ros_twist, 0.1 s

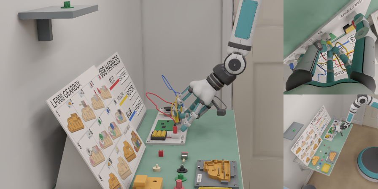R 692 -51 63, 70 -22 -68, 65 -20 73, 3, tips 0 -7 143, 89 -29 145, 9 7 145, -8 7 145, -89 -29 145. Camera 1033 1455 521, -14 -96 -24, -99 15 -4

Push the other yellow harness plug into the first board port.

twist: {linear: {x: -0.018, y: 0.008, z: -0.024}, angular: {x: 0.05, y: 0.16, z: 0.00}}
gripper: {position: 0.000}
thumb: {thumb_x: 0.000, thumb_y: 0.000, thumb_z: 0.000}
index: {index_x: 0.000, index_y: 0.000, index_z: 0.000}
middle: {middle_x: 0.000, middle_y: 0.000, middle_z: 0.000}
ring: {ring_x: 0.000, ring_y: 0.000, ring_z: 0.000}
little: {little_x: 0.000, little_y: 0.000, little_z: 0.000}
